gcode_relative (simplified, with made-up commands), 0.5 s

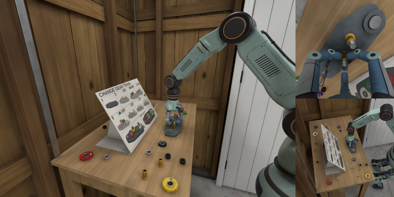R 468 -27 24, 0 1 -100, 85 53 0, 11, tips 0 -15 132, 12 6 133, -12 6 132. Base. Camera 84 626 404, 63 -72 -29, -76 -65 -2

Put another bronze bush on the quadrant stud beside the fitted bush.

G91 G1 X0.0 Y0.0 Z0.0 A0.0 B0.0 C0.0 S35.8
M100 (thumb) 0.0 -14.9 2.6
M100 (index) 16.1 10.7 3.6
M100 (middle) -14.6 8.0 2.3
